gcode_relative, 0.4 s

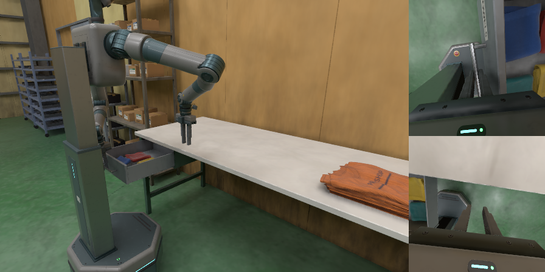R 354 -323 903, 0 0 -100, 0 -100 0, 34. L 43 152 686, 10 0 -100, 100 0 10, 14. Base. Camera -511 -1357 1356, 67 68 -30, 71 -70 -1

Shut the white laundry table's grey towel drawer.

T1 G91 G1 X-0.5 Y0.1 Z0.2
T2 G91 G1 X33.1 Y0.0 Z0.0 A-0.5 B-2.5 C0.1 S0.2
M100 (base) -0.4 0.0 0.0
